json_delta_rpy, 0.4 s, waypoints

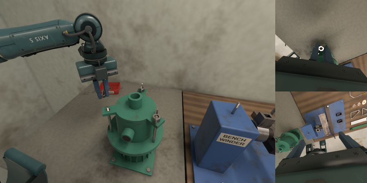R 422 -201 382, 0 0 -100, 0 -100 0, 110. L 388 269 172, 1 0 -100, 78 -63 1, 16. Base. Head 21 34. Camera 112 32 418, 77 30 -57, 36 -93 0

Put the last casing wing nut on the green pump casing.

{"right": {"position": {"x": 0.0, "y": 0.1, "z": -0.1}}, "left": {"position": {"x": -56.2, "y": -51.0, "z": 61.0}, "rotation": {"roll": -0.4, "pitch": 0.2, "yaw": -0.8}, "grip": 0.00}, "base": {"forward": 0.1, "left": 0.2, "turn_left": 0.0}}
